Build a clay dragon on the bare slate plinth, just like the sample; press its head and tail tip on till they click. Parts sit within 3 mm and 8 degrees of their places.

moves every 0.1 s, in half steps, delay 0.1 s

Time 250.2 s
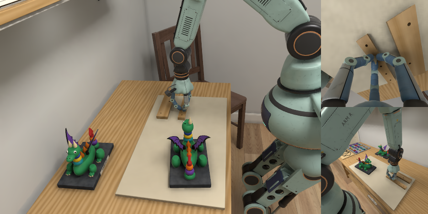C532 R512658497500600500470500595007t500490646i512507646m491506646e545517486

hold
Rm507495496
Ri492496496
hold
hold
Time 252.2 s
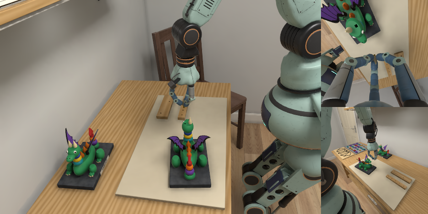C532 R512620445494600505451493587007t500490646i512507646m490505646e571494460

R499472409500492500500
R500496439
R499518467497498500500
R499534487
R499538496
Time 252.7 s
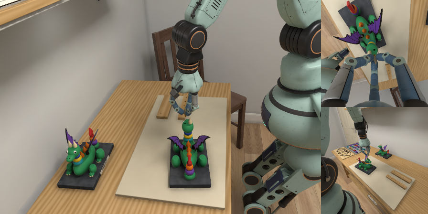C532 R512620431494600505448493585007t500490646i512507646m490505646e570495454

R500524500
R500508500
hold
hold
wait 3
R499504501503506500500t499507496i491495495m508494495
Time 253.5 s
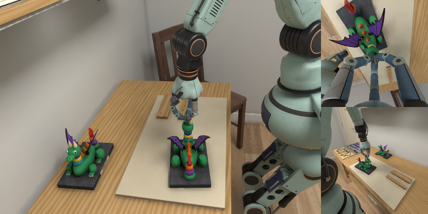C532 R511623431494600505448493585007t500490646i512507646m490505646e568497453

R496506501503510500500
R497504500503508500500
hold
hold
R500504500499500501500
